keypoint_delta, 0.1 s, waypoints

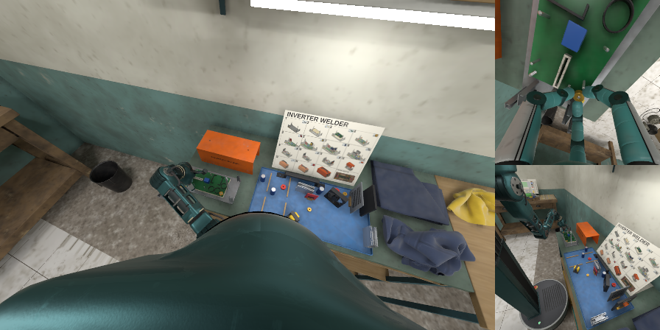R -285 724 357, -10 99 12, -37 7 -93, 16, tips 0 -15 151, 16 9 152, -14 8 151. Base. Camera 764, 0 84 54, 100 0 0

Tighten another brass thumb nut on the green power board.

R504501503484499492502499496t500501500i496497498m503499499 B500500501
